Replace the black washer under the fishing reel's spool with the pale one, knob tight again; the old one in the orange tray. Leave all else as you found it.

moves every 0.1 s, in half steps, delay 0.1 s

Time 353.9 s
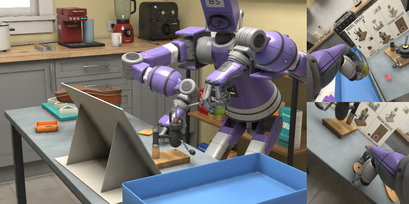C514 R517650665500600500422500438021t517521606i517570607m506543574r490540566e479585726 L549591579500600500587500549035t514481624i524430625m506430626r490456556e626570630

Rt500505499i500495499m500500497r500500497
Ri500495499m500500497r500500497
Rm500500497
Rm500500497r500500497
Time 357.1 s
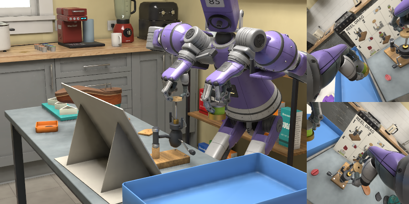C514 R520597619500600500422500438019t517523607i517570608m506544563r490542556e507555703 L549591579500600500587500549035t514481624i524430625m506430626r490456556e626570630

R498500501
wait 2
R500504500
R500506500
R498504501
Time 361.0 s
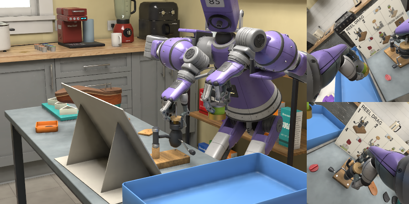C514 R519613619500600500422500438028t516517607i516577608m506543572r490541563e504563703 L549591579500600500587500549035t514481624i524430625m506430626r490456556e626570630

Rr500499502
hold
R500498500
R500482500
R500464500
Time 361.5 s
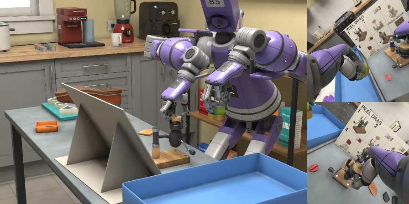C514 R519613619500600500422500438028t516517607i516577608m506544574r490540566e504563703 L549591579500600500587500549035t514481624i524430625m506430626r490456556e626570630

R500450500
R501444502
R500440500
R499440503 L499498503
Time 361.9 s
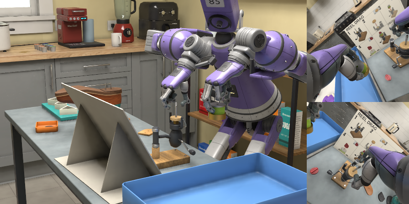C514 R519601619500600500422500438028t516517607i516577608m506544574r490540566e505558703 L549591579500600500587500549035t514481624i524430625m506430626r490456556e626570630

R495450513 L492496512
R488462527500502500500 L482492525
R479480543500504500500 L469486544
R474492557500506500500 L459480557
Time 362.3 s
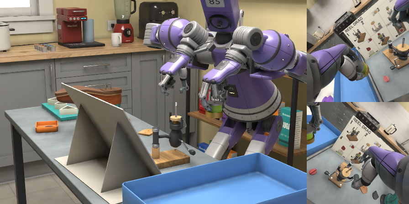C514 R518592623500600499421499439028t516517607i516577608m506544574r490540566e504552705 L546590583500600500587500549035t514481624i524430625m506430626r490456556e625570630

R468498572502508499500 L452478566
R462500585502510499500 L450478571
R459500593502510499500 L450480571e476486499
R458500596502508499500 L451484569e474484500
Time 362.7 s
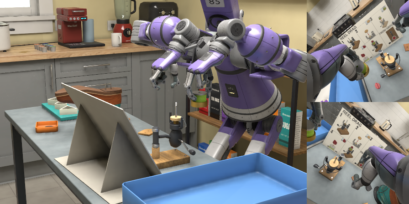C514 R510591640500600499417499444028t516517607i516577608m506544574r490540566e491550716 L535585598500600500587500549035t514481624i524430625m506430626r490456556e622569630

R460500591502508499500 L451490569
R463502583502508499500 L453496568
R472502566502508499500e469494554 L457500562
R481500547e483484542 L463506550
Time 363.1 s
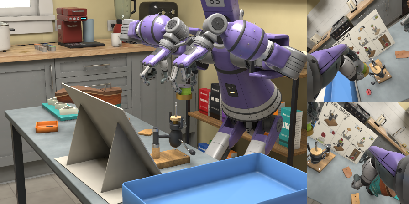C514 R502591659500600499414499449028t516517607i516577608m506544574r490540566e479550731 L525584612500600500587500549035t514481624i524430625m506430626r490456556e615567630

R490500524e494486522 L476516532
L489522515
L496516506
R500500500 L499508503
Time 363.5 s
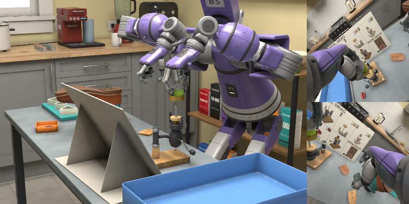C514 R500591664500600500414500450028t516517607i516577608m506544574r490540566e476547737 L520587619500600500587500549035t514481624i524430625m506430626r490456556e611568630

R500500500500502500500
R500500500
hold
hold
L499502498
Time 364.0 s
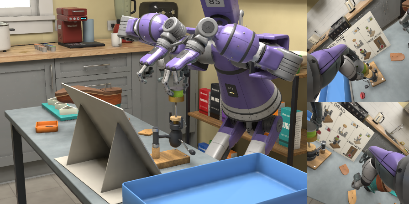C514 R500591664500600500413500450028t516517607i516577608m506544574r490540566e476547737 L520587619500600500587500549035t514481624i524430625m506430626r490456556e611568630

L499504498
L499508498
L500508500
L500508500
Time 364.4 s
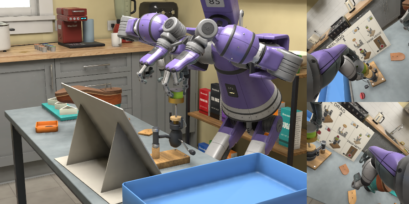C514 R500591664500600500413500450028t516517607i516577608m506544574r490540566e476547737 L520589619500600500587500549035t514481624i524430625m506430626r490456556e611569630

L500508500
hold
hold
hold
L500512500
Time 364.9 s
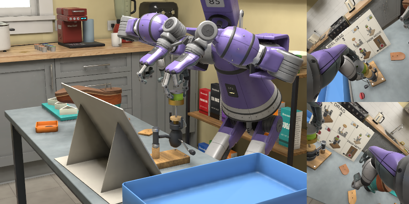C514 R500591664500600500413500450028t516517607i516577608m506544574r490540566e476547737 L520590619500600500587500549035t514481624i524430625m506430626r490456556e611570630

L500526500
L500534500
L500534500e506510500
L500530500e506508500
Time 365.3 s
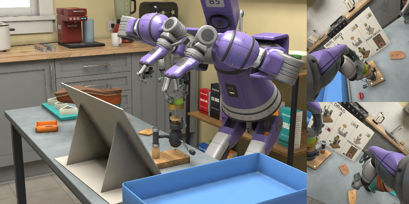C514 R500591664500600500413500450028t516517607i516577608m506544574r490540566e476547737 L520595619500600500587500549035t514481624i524430625m506430626r490456556e612572629

L500526500e506508500
L500520500
L500514500
L500508500
